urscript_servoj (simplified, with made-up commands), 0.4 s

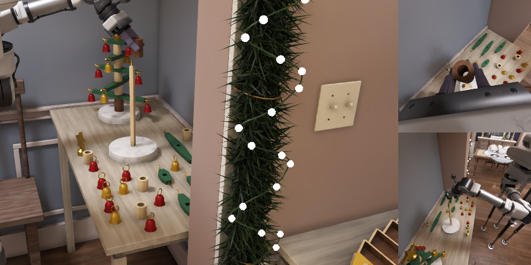R joints -72 99 72 100 56 66 30, 770 39 411, 35 -61 -71, -87 -50 0, 38. Torso joints 674. Base. Camera -274 -1118 800, 70 59 -41, 66 -75 4
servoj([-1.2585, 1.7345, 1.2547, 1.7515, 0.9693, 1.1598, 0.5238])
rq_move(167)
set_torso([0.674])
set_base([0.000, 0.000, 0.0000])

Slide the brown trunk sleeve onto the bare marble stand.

servoj([-1.2797, 1.6979, 1.2616, 1.7145, 0.9710, 1.1878, 0.5901])
rq_move(190)
set_base([0.000, 0.000, -0.0001])
